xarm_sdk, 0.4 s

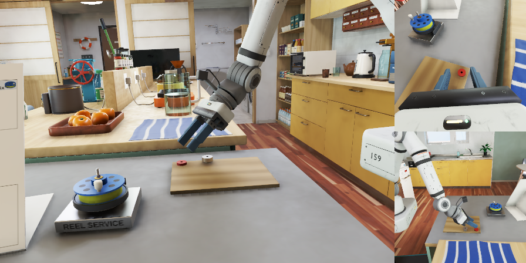R 580 -184 61, 72 17 -67, 23 -97 1, 48. Base. Camera 685 479 255, -19 -95 -24, -98 20 -5
arm.set_servo_cartesian([580.5, -184.4, 60.9, 179.4, -47.7, 14.0])
arm.set_gripper_position(371)
base.move(0.0, 0.0, 0.0)

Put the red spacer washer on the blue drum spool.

arm.set_servo_cartesian([580.0, -186.4, 56.9, 179.7, -47.4, 13.2])
base.move(0.2, 0.0, 0.0)
